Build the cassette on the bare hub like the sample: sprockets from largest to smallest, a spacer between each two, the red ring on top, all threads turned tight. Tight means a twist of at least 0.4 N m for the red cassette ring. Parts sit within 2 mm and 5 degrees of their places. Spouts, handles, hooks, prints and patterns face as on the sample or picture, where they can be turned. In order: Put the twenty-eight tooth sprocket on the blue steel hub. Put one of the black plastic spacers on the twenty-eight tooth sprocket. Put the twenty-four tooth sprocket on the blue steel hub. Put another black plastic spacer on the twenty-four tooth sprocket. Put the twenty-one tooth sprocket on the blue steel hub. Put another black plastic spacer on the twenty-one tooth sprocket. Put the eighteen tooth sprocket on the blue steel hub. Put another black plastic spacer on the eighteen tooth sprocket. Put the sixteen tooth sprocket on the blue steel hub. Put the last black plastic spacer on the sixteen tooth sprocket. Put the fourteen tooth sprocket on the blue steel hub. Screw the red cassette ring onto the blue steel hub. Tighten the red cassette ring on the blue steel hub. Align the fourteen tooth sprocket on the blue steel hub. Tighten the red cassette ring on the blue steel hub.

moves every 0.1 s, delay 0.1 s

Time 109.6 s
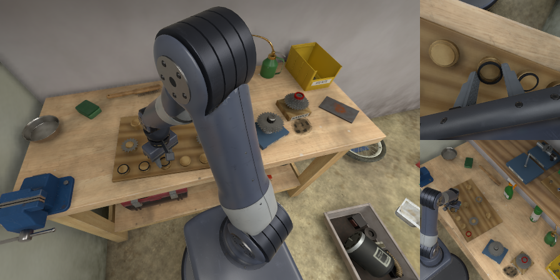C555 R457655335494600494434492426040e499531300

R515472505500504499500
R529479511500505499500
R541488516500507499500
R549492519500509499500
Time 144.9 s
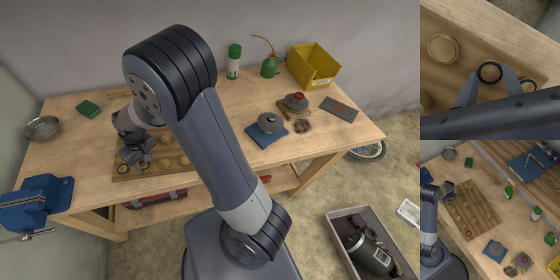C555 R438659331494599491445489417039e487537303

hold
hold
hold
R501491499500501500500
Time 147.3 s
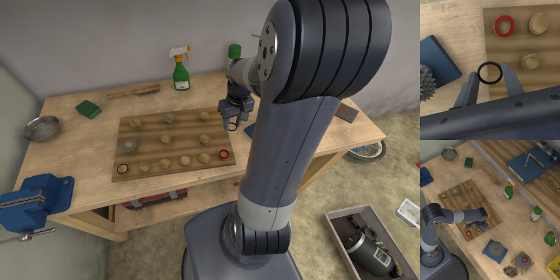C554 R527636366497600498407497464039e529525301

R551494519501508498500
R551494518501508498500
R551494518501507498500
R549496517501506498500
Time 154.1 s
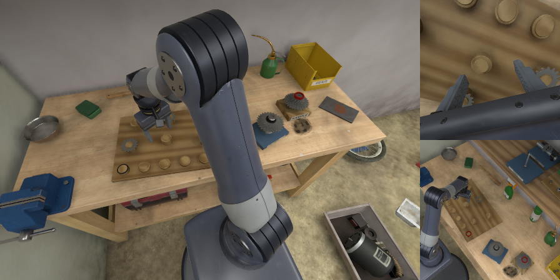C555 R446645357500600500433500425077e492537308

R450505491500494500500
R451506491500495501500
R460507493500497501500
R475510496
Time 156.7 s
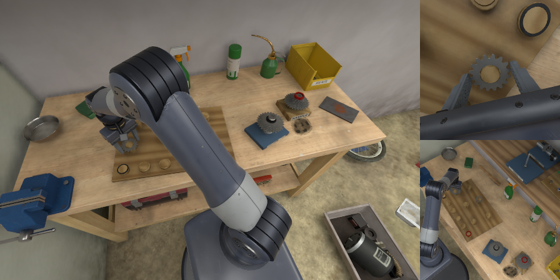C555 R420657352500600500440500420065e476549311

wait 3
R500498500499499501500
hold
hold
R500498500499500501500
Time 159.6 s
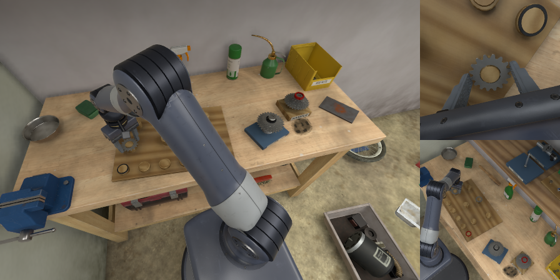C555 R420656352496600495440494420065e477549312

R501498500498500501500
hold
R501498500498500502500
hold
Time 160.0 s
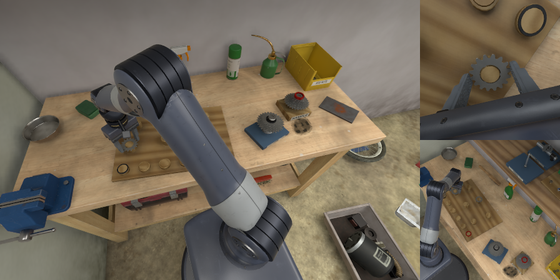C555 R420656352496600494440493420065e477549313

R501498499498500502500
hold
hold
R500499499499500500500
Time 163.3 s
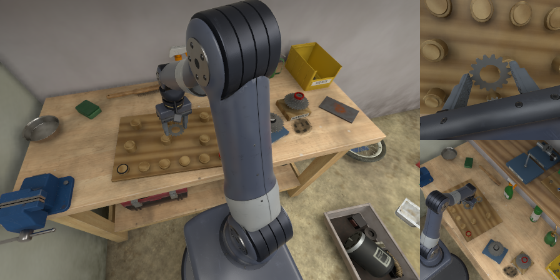C555 R473642361493600494413491451065e509531306

R557494509500515497500
R556494509501515497500
R556494509501515498500
R557494509501515498500
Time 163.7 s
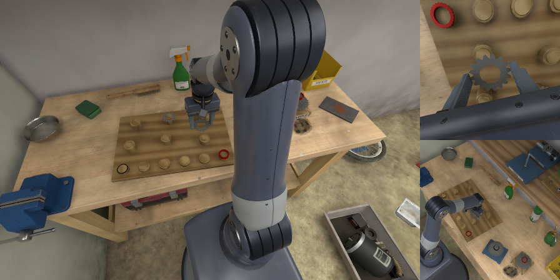C555 R497639366495600496404494472065e518528304

R556494509501514497500
R556493509501513497500
R557494509501513498500
R557494509500513498500
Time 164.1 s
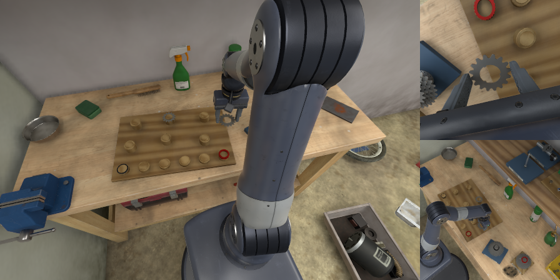C554 R524636372497600499400497493065e528527305

R556494508500512498500
R556494509501511498500
R556495509501510498500
R553497508500508498500
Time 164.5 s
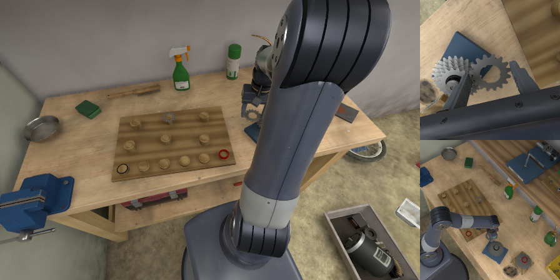C554 R547634376499600500401499510065e535528307

R548501507500506498500
R532508505
R516513503
R505509501
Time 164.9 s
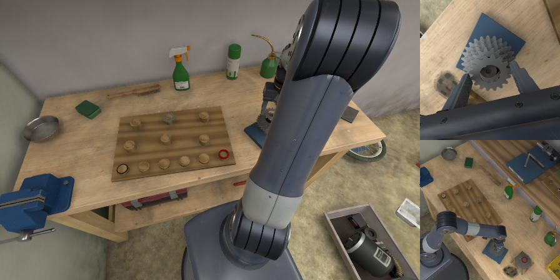C554 R562637378500600499401500516065e540530312

hold
hold
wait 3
R499500500
R498500500
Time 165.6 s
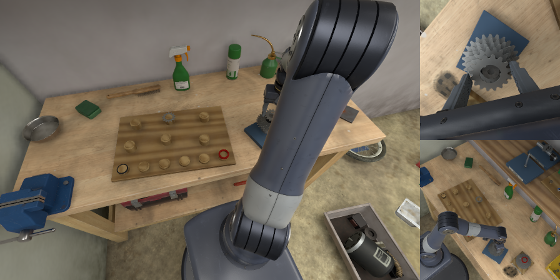C554 R562637378500600500401500515065e540530312

hold
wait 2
R501500499
R501501499
R500503499
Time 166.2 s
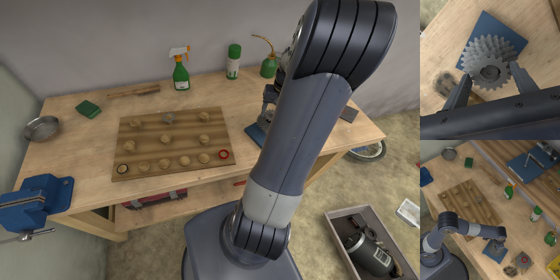C554 R562638378500600500401500515065e540530313

R500504499
R500505499
R500505499
R500505499
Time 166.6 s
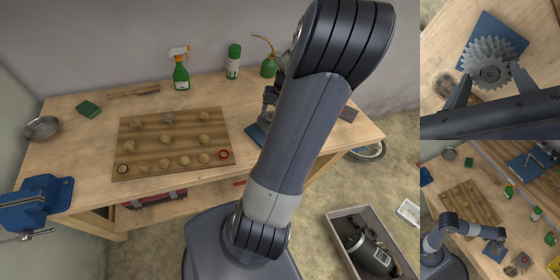C554 R562640378500600500401500515065e541531314

R500505500
R500505500
R500505500
R500504499
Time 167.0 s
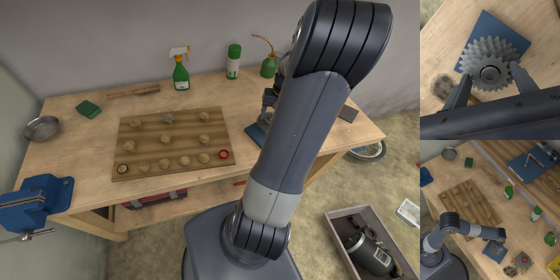C554 R562642378500600500401500515065e541532315

hold
hold
hold
hold
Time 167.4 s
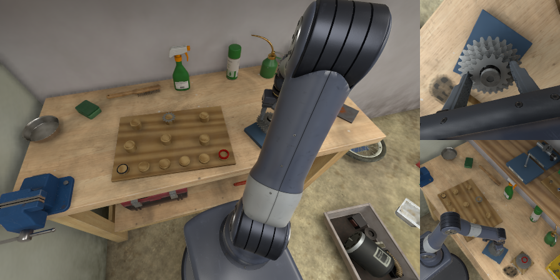C554 R562643378500600500401500515065e541532315

R500500499500501500510
hold
hold
R500499500
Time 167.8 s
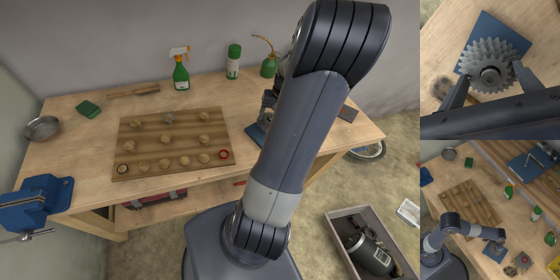C554 R562643378500600500401500516075e541532315

R500494500500499500500
R500485500500498500500
R496479498500497500477
R489477496500496500500
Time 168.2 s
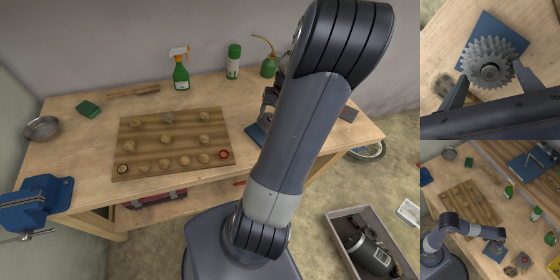C554 R561638378500600499401500514074e540530312

R477483492500494500500
R463494487500492500500
R453502484500490500500
R448504483500489501500
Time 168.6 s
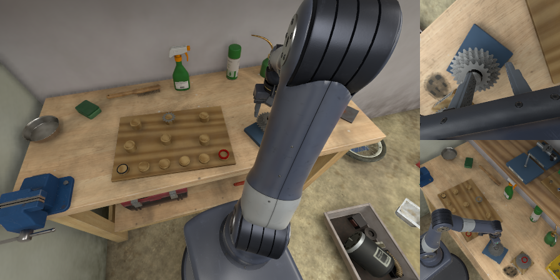C554 R547634373501600500400501502052e534527305

R446505482500487501500
R447505482500486501500
R446505482500486500500
R446505483500486500500
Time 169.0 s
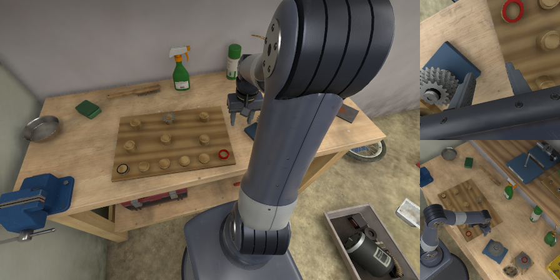C554 R524636365501600500402501482052e527525300

R446506483500485501500
R447505482500484501500
R446505482500484501500
R445505482500483501500
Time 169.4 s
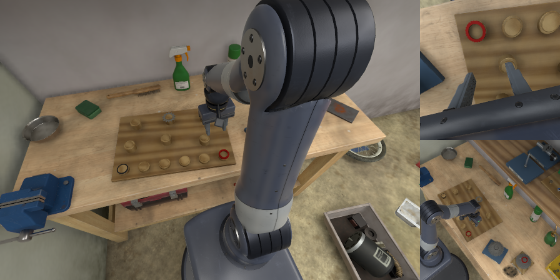C554 R501638358501600500408501460052e521524297

R446505483500484501500
R447505483500484501500
R446505482499484501500
R446505482499484501500
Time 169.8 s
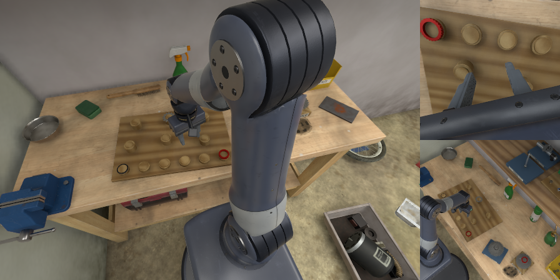C555 R475642347501600500421501438052e511527295

R445505483500485501500
R447505483500486501500
R446505482500486501500
R446505482500487501500
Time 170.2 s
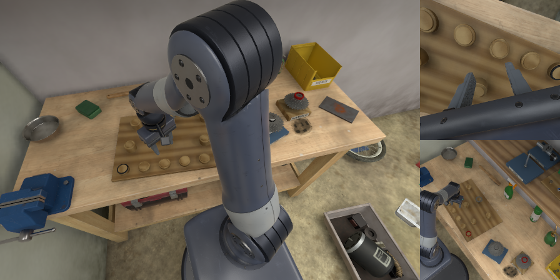C555 R452644340500600500437500423052e500530297

R447505483500488500500
R447505483499489500500
R449507483499491501500
R453511484500493501500
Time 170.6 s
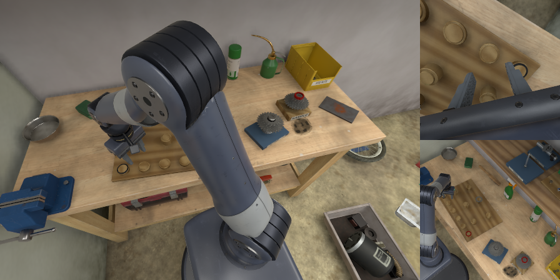C555 R429647332501600500450500413052e486536297

R465515488500495501500
R480518493
R493514498
R499507500
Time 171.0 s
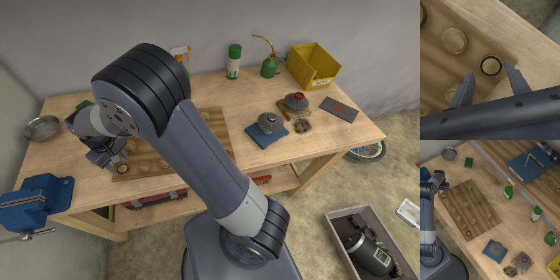C555 R419654328500600500454500411052e478542298

R500501500
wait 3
R502499500
hold
R502499500
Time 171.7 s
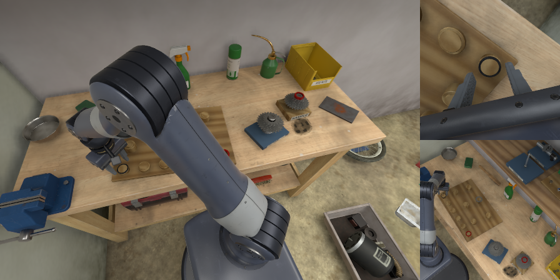C555 R419654328500600500454500411052e477542298

R502499500
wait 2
R501505500
R501511500
R500514500
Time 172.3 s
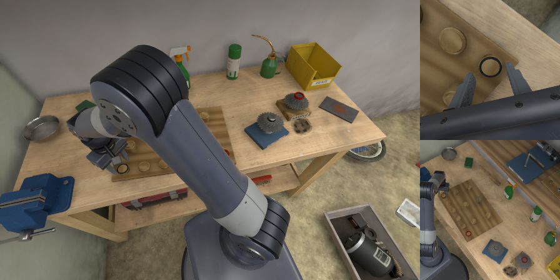C555 R419656329500600500454500411052e476543299

R500512500
R501507499
R501502499
hold
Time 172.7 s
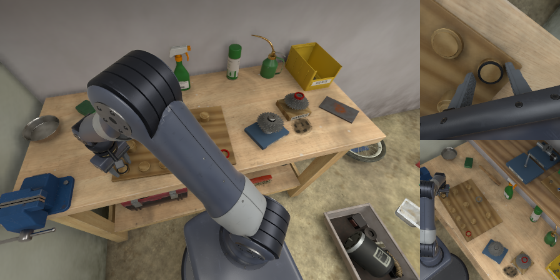C555 R419660328500600500454500411052e475544300

R501499500500500500482
R501499500
hold
hold
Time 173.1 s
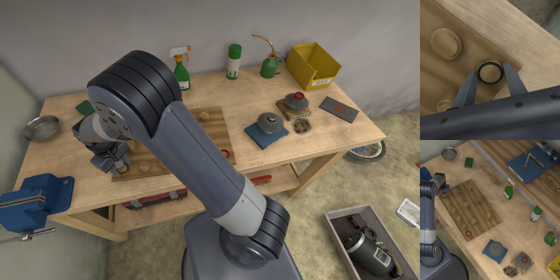C555 R419660328500600500454500411040e475544300

hold
hold
hold
R501499500
hold
hold
hold
R500498500499500501500
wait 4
R501498500
hold
hold
R501498500499499501500
hold
R501498500498500501500
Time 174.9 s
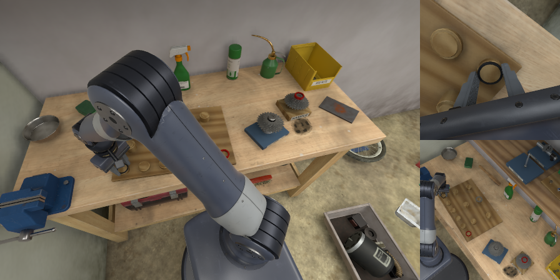C555 R419660329500600499454499411040e475544300

hold
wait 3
R501498499498499502500
hold
hold
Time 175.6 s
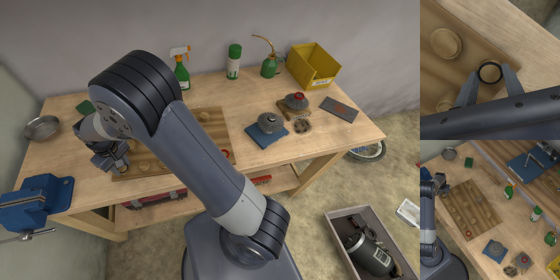C555 R419660329499600499454499411040e475544300

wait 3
R501498500498500502500
hold
hold
R501498499497500501500
hold
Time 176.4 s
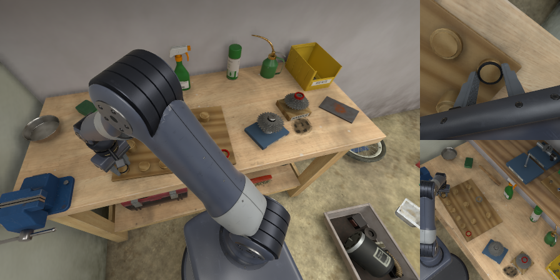C555 R419660329499600498454498411040e475544300

hold
hold
R501498499497500502500
hold
hold
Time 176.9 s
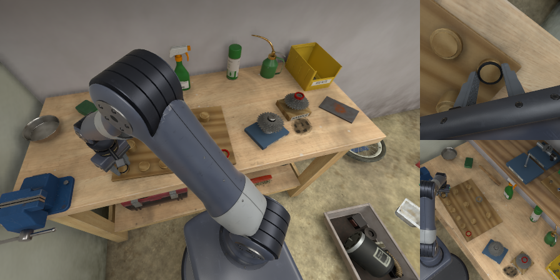C555 R419660329499600497454497411040e475544301

hold
hold
hold
R501498499497500502500
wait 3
